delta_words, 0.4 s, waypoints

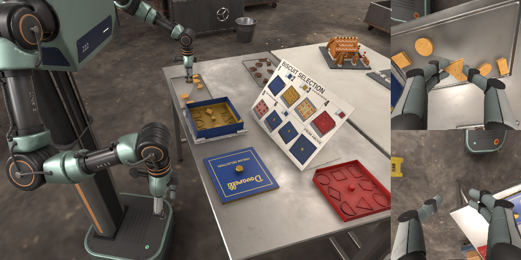R -106 636 429, 0 100 0, 18 0 98, 50, tips 0 -34 145, 12 33 146, -12 33 146. L -59 747 1310, 0 100 0, 4 0 100, 22, tips 0 20 145, 12 -20 146, -12 -20 146. Base. Camera 822, -2 65 76, 100 4 0

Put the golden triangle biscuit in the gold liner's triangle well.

R right 0 tipaway 0 close 1t500500500i500500500m500500500 L right 77 up 29 near 121 cw 5 close 15t500496498i500503499m500503499 B500500500
